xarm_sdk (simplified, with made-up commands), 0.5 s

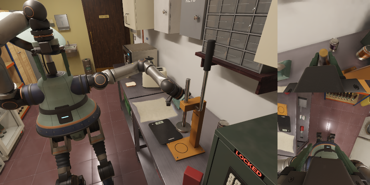R 280 53 452, 0 0 -100, 0 -100 0, 80. L 380 711 166, 26 74 -62, 95 -32 2, 32. Camera 946 169 668, -83 29 -48, 35 93 -6
right.set_servo_cartesian([279.6, 53.0, 452.2, -179.9, 0.0, -0.1])
right.set_gripper_position(850)
left.set_servo_cartesian([380.5, 711.5, 165.6, 178.3, -51.8, 72.6])
left.set_gripper_position(340)

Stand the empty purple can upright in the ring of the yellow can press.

right.set_servo_cartesian([279.9, 53.1, 452.2, -179.9, 0.0, -0.1])
left.set_servo_cartesian([380.5, 711.1, 165.6, 178.3, -51.8, 72.8])
left.set_gripper_position(202)
